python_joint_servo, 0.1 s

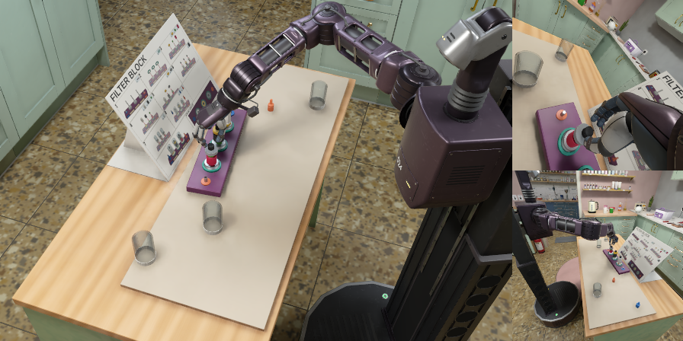R joints 93 69 -108 103 -112 42 -148, 508 -307 132, 0 0 -100, 98 22 0, 25, tips 13 21 104, 20 58 105, 5 58 105, -8 34 55, -18 33 49. Torso joints 688. Base. Camera 562 749 1168, -11 -67 -74, -99 13 4
arm.servo_j([1.622, 1.207, -1.887, 1.799, -1.955, 0.740, -2.584])
arm.gripper.move(0.025)
arm.move_thumb(0.013, 0.021, 0.104)
arm.move_index(0.020, 0.058, 0.105)
arm.move_middle(0.005, 0.058, 0.105)
arm.move_ring(-0.008, 0.034, 0.055)
arm.move_little(-0.018, 0.033, 0.049)
torso.move(0.688)
base.move(0.000, 0.000, 0.000)

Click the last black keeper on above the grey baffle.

arm.servo_j([1.600, 1.200, -1.892, 1.787, -1.973, 0.718, -2.574])
arm.move_index(0.020, 0.058, 0.106)
arm.move_little(-0.017, 0.033, 0.050)
